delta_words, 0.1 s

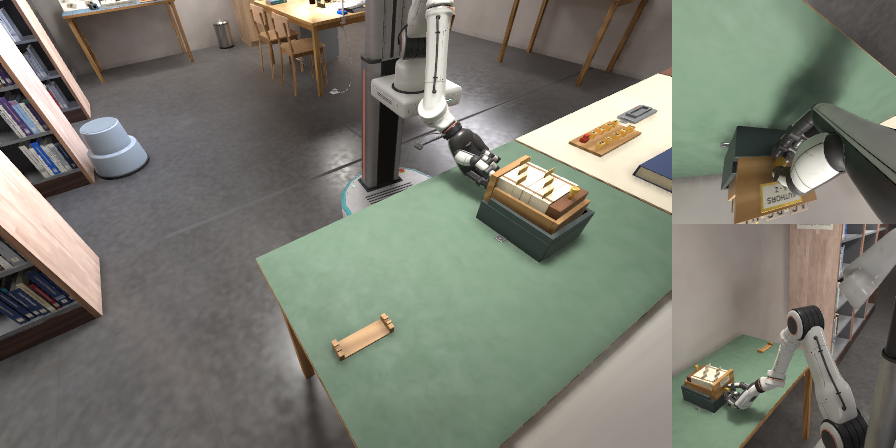R 443 607 774, 46 5 -89, 44 86 27, 11, tips 19 44 176, 35 74 178, 9 78 178, -14 57 86, -30 56 77. Base. Camera 1492, -4 70 71, 100 6 0

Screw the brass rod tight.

R right 0 tipaway 5 tipright 8 close 11t505523494i497489496m499489495r500501496l500501497 B500500500
